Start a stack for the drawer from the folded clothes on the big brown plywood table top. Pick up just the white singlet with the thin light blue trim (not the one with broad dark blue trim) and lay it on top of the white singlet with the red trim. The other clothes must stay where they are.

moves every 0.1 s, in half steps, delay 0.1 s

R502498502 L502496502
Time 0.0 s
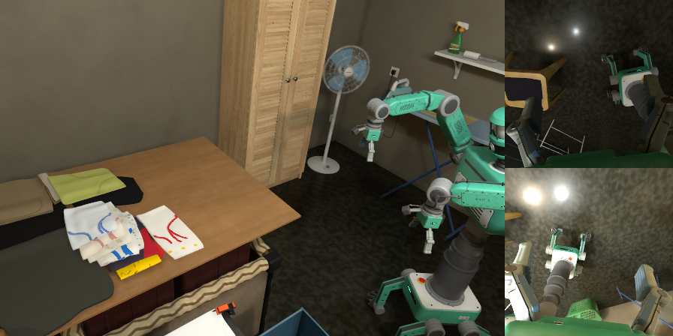C532 R645693607500600500500500600116e727636634 L673718499500600500500500600116e743640456

B501500499
B505500497
B510501495
B515502492
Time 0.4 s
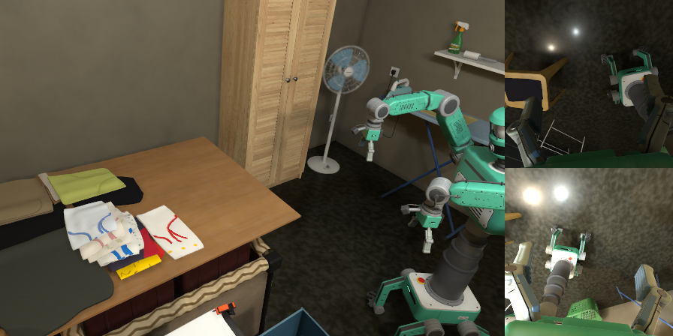C532 R644693608500600500500500600116e725636634 L671717500500600500500500600116e740640457

B520502489
B526502486
B531503483
B535503481
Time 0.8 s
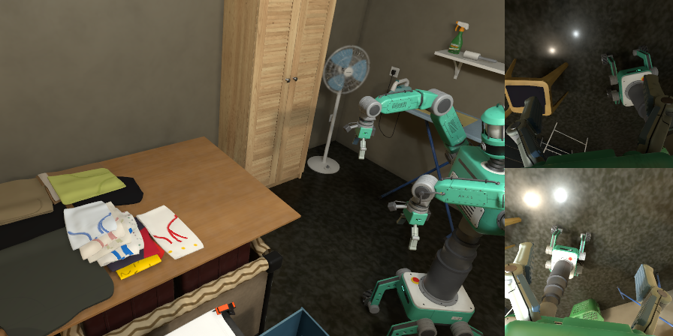C532 R635693613500600500504500600116e717636636 L657718504500600500504500600116e725640458

B540503478
B544504476
R502498504 B548504474
B552504472
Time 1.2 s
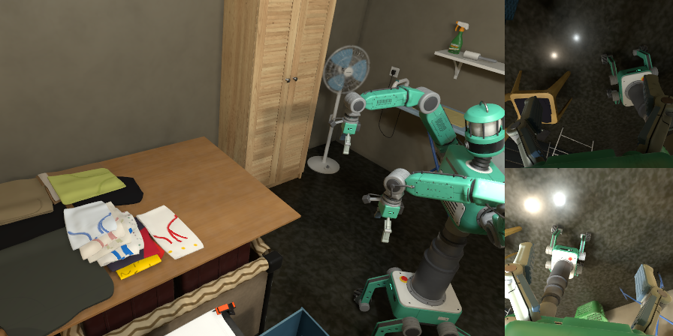C532 R621693621500600500510500599116e707636638 L637718510500600500510500599116e706640460

B556504470
B559504467
B562504465
B565505464
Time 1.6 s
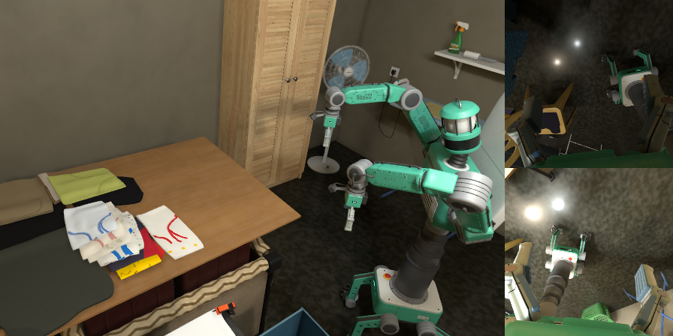C532 R602693635500600500519500598116e690636644 L608718523500600500519500598116e672640467

B568505463
B570505462
B572505461
R503498503 B574505460
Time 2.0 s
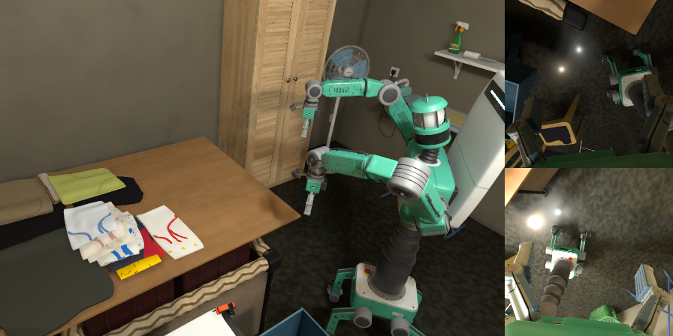C532 R581693654500600500530500595116e669636653 L574718542500600500530500595116e633640479

B575505459
B576505458
B576505458
B577504458
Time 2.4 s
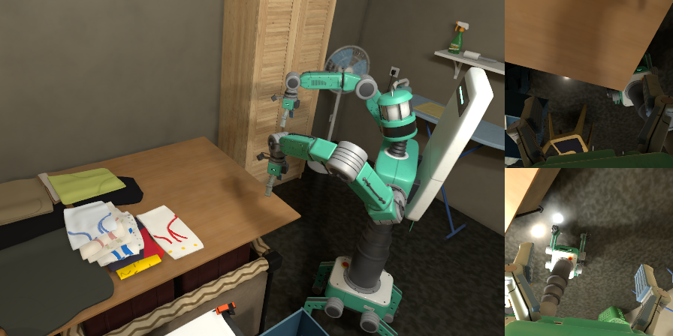C532 R560693678500600500542500591116e648636666 L539718567500600500542500591116e590640497

B576504458
B576505458
B575505459
B574505460
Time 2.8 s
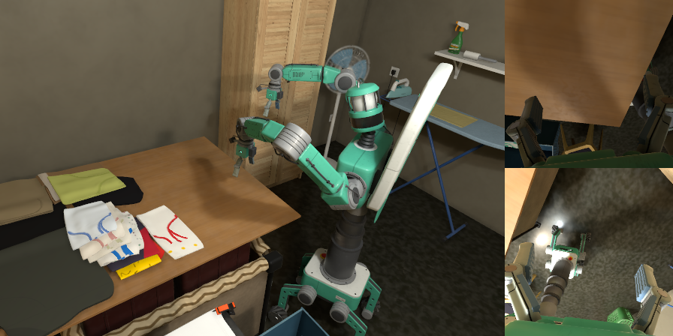C532 R542693704500600500553500585116e627636682 L508718598500600500553500585116e549639521

B572505461
B570505461
B567505463
B566505464
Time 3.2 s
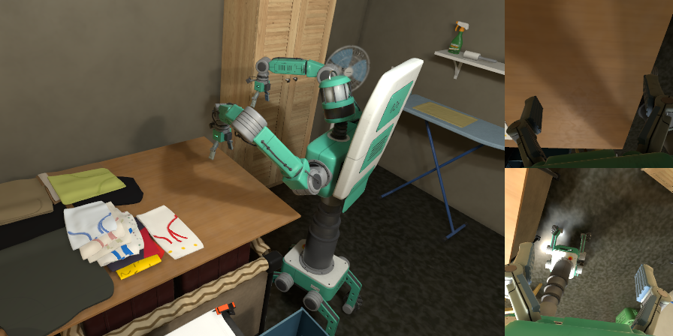C532 R527693731500600500562500578116e610636698 L481718628501600500562500578116e514639548

B563504466
B559504467
B556504469
B552504472
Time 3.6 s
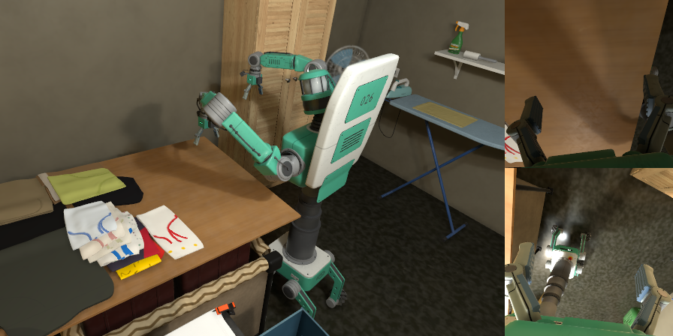C532 R518693755500600500570500572116e597636715 L462718658501600500570500572116e485639575

B548504474
B544504475
B540503478
B535503481
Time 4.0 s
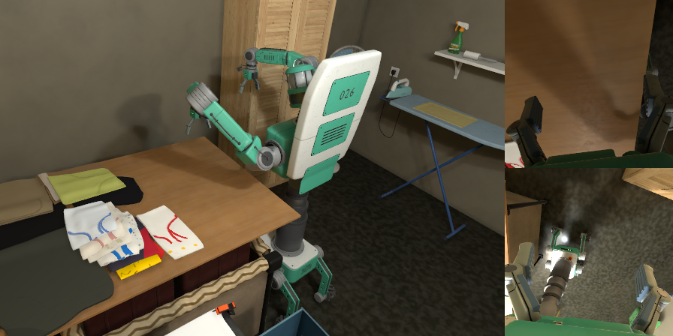C532 R512693774500600500575500566116e587636728 L449718682501600500575500566116e465640598

B531503483
B526502486
B521501489
B516501491
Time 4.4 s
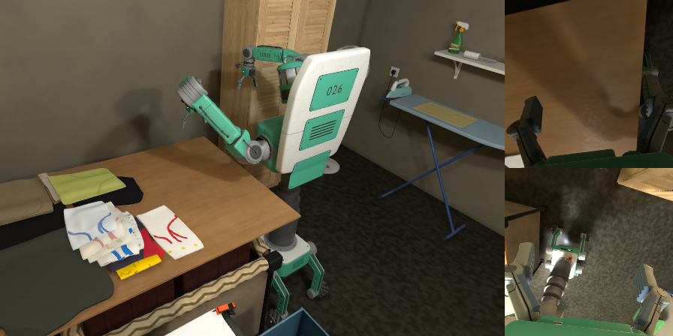C532 R509693786500600500578500563116e582636738 L442718697501600500578500563116e453640614

B510501494
B505501497
hold
hold
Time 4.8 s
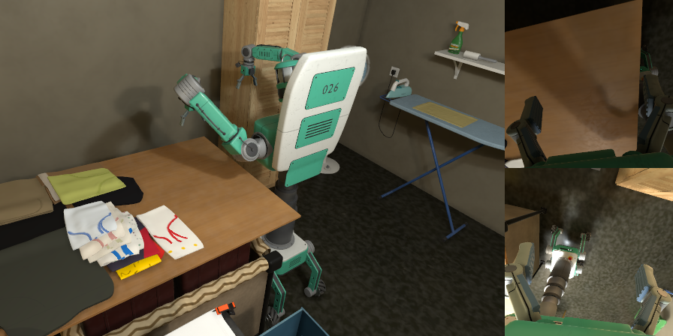C532 R509693790500600500579500561116e580636741 L440718701500600500579500561116e449640620

hold
hold
Le504496508
Le529474518
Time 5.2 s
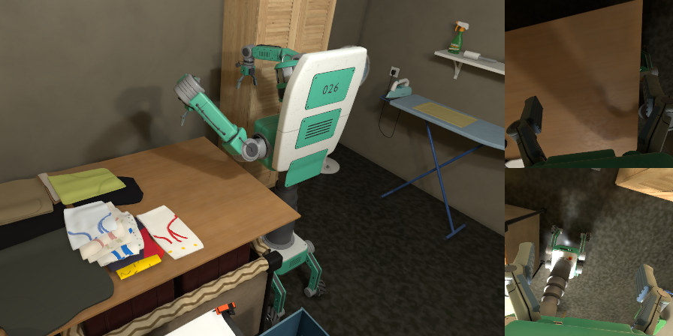C532 R509693789500600500579500561116e580636741 L440718701501600500579500561116e449639620

Le557454531
Le571448539
Le573454543
Le574462548
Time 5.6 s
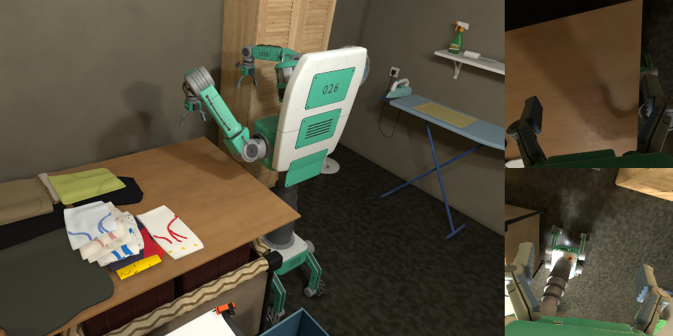C532 R509693789500600500579500561116e580636741 L440718701501600500579500561116e459631624

Le574468551
Le572474554
Le571482556
Le569490558
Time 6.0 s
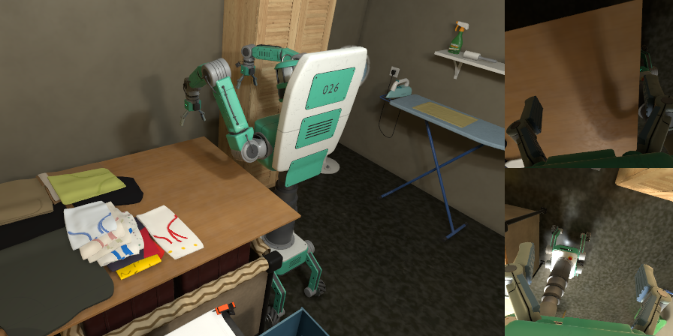C532 R509693789500600500579500561116e580636741 L440718701501600500579499561116e475624634

Le567496561
Le566500563
Le564508566
L502496497e562514565
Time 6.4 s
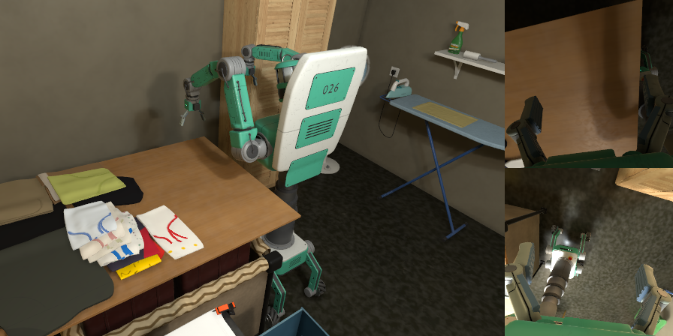C532 R509693789500600500579500561116e580636741 L440718701501600500579499561116e490622646

L498490482499494502500e541510539
L491486461496484502500e519502508
L479478433494474501500e509494491
L470474412493466503500
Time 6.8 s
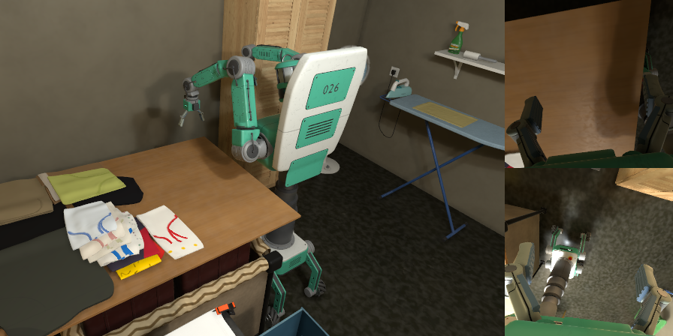C532 R509693790500600500579500561116e580636741 L438716696500600498574501567116e500623653

L468472405493462503500
L469472403490462503500
L470472404490462503500
L472472406490462503500
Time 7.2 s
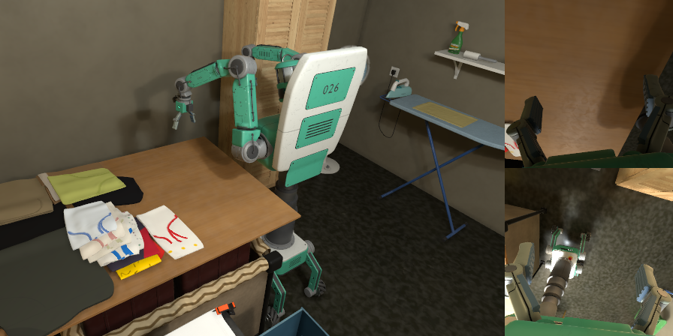C532 R509693789500600500579500561116e580636741 L431711676499600493553506585116e502620649

L474472402490462503500
L479474403490462503500
L484476402490462503500
L489476403490462503500
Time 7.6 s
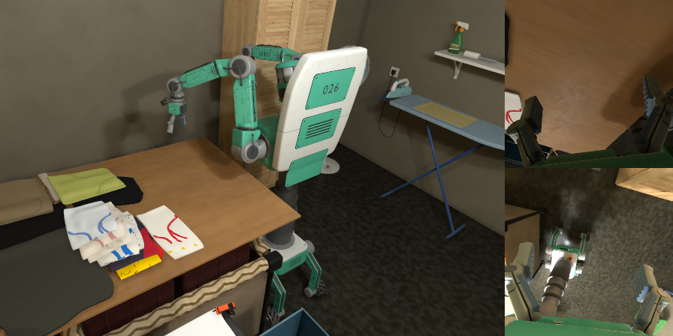C532 R509693789500600500579500561116e580636741 L426706655501599488527512595116e503619646

L494478402490462503500
L500480401490462503500
L506482400490462503500
L511484399490462503500e495504506
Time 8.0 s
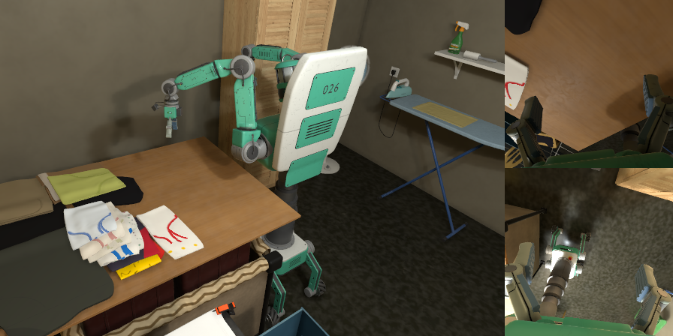C532 R509693789500600500579500561116e580636741 L425702634503598483499517598116e503618643

L516486400489462502500e492512529
L518486400489462502500e488512531
L521486399490462503500e480514535
L522488398490462503500e474512523
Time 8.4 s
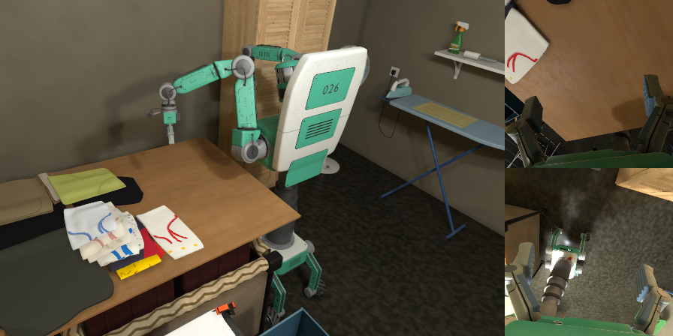C532 R509693789500600500579500561116e580636741 L428700613508597478472523593116e502619645

L522488398489464502500e464512519
L523488400489464502500e457514518
L520490418490470503500e460512511
L515492439493478503500
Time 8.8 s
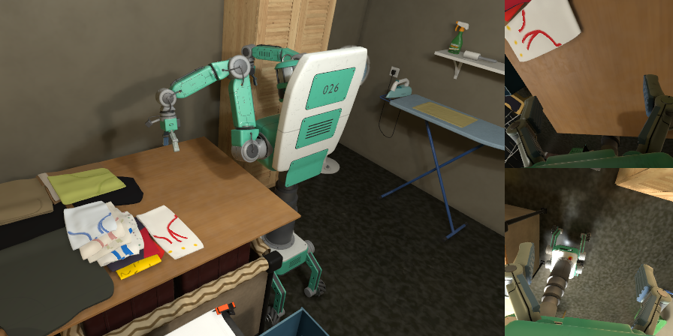C532 R509693789500600500579500561116e580636741 L432698592512596475447527581116e496621648

L510494465494488501500
hold
L503496500
L502496501500500500500
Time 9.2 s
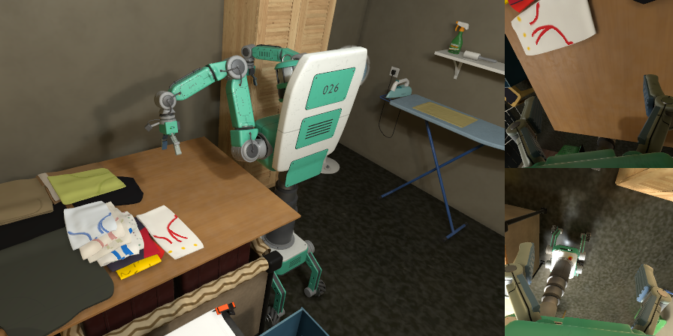C532 R509693789500600500579500561116e580636741 L433697586514595474441529576116e493622648

L503496500
L501498498500500500460
L485504494500500500460
L463512486502502501460
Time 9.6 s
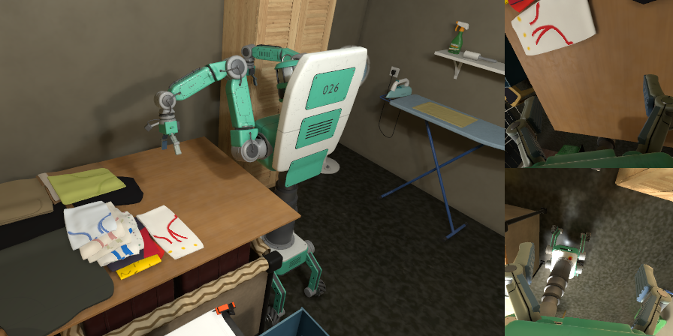C532 R509693789500600500579500561116e580636741 L433698586514596474441529575116e492622648

L436524476502502504500
L415532468502504504460
L406536466502504504472
L403536467503504507500
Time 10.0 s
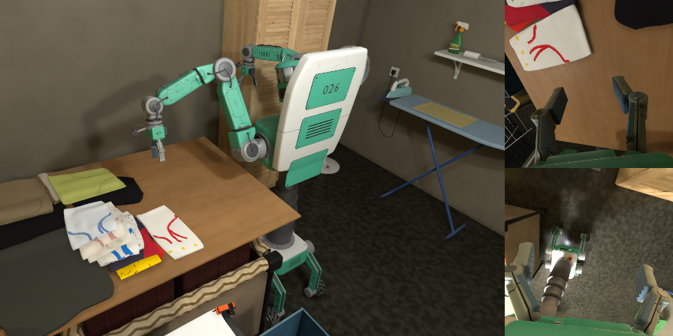C532 R509693789500600500579500561116e580636741 L415704579512596475443527577047e475624638

L405534468503504507500
L405534468503504507500
L405534468503504507500
L405536468503504507500
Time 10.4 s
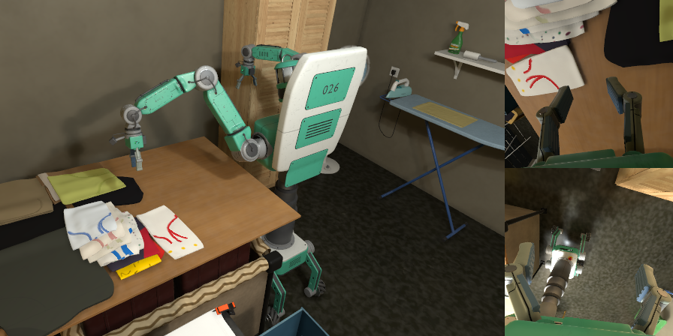C532 R509693789500600500579500561116e580636741 L397712573509597477443524579047e463630630

L405536468503504507500
L406534466503504507500
L406534466503504507500
L406534466501504506500
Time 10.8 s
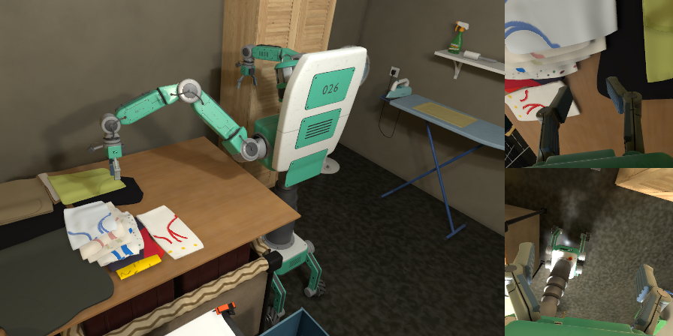C532 R509693789500600500579500561116e580636741 L376720566505598479445521581047e447641619

L407540468501504506500
L410544467503504507500
L431550472
L452552478
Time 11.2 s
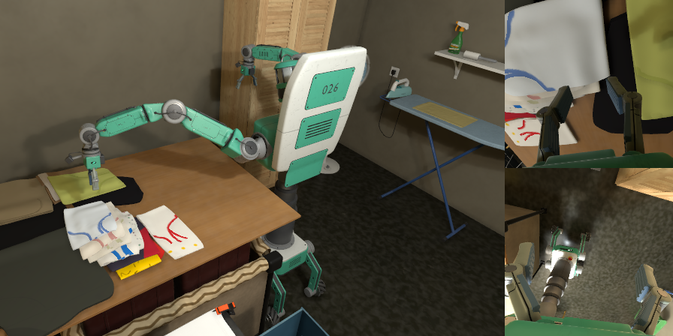C532 R509693789500600500579500561116e580636741 L356730559502598480446518582047e434659606

L467556484500502503500
L478556486
L484548488
L490534490
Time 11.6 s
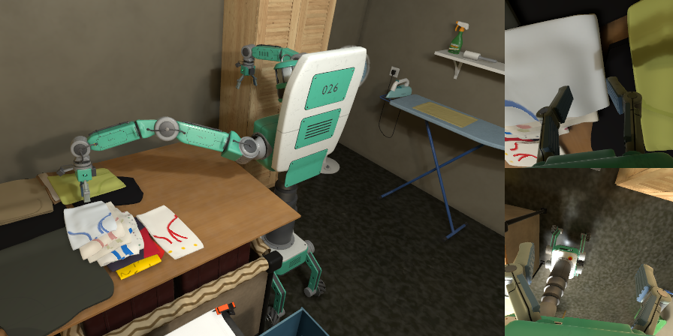C532 R509693789500600500579500561116e580636742 L349744555502598480447518583047e427679598

L498516496
hold
hold
hold
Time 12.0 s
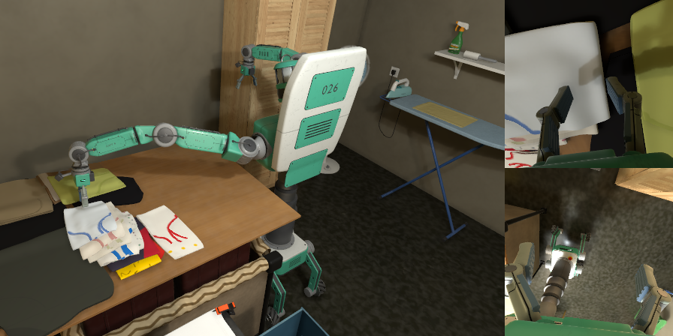C532 R509693789500600500579500561116e580635742 L348746554501598480447517583047e426682596

hold
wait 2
L510494503
hold
hold
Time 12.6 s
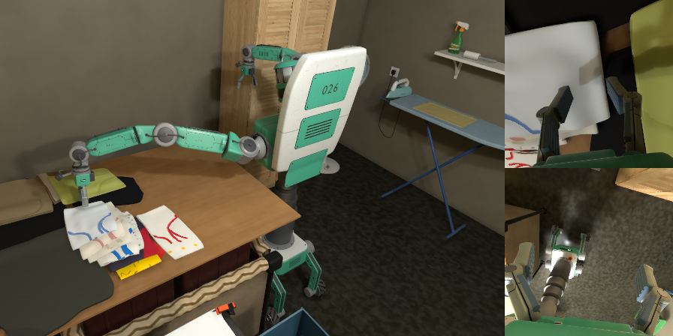C532 R509693789500600500579500561116e580636742 L348746554501598480447517583047e426681597

L506494502
hold
hold
L506500502
L506504502
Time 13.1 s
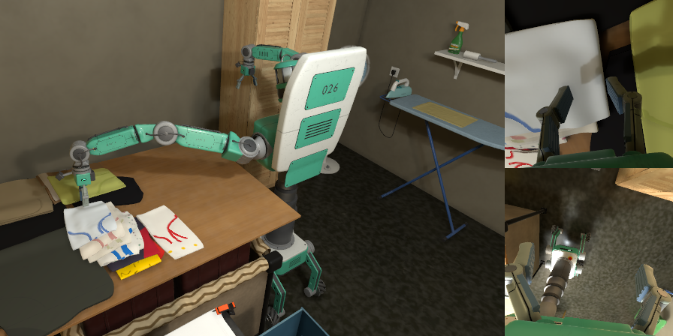C532 R509693789500600500579500561116e580636742 L348746555501598480447517583047e427680597

L503508502
L503508502
L503508502
L506508502
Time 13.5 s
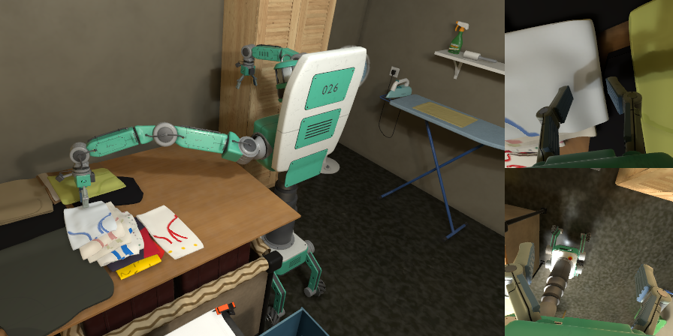C532 R509693789500600500579500561116e580636742 L348748555501598480447517583047e426681597

L506508502
L506508502
L504506501
L506506499
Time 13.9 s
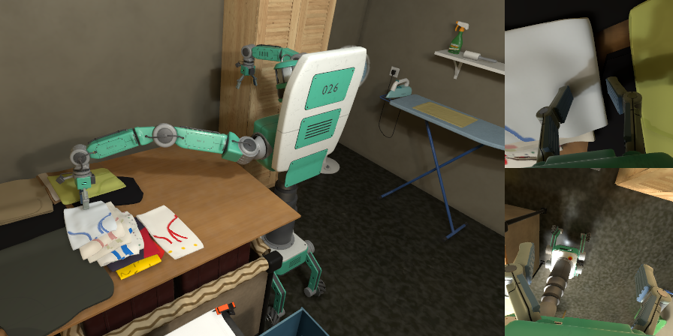C532 R509693789500600500579500561116e580636742 L347751555501598480447517583047e426683597

L507508500
L507508500
L506510502
L507496500
